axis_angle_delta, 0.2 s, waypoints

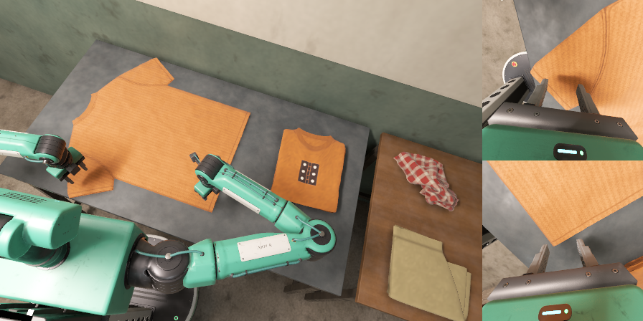R 374 -290 99, 0 0 -100, 85 -52 0, 55. L 355 212 71, 0 0 -100, 91 -41 0, 56. Base. Camera 8 -374 1175, 43 -1 -90, 16 -98 8

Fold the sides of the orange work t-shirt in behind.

right position: -0.6 0.4 -4.5; rotation: -0.02 -0.01 1.00 15.3; gripper: 5.1
left position: -2.1 0.2 -3.0; rotation: 0.00 0.01 1.00 10.4; gripper: 5.2
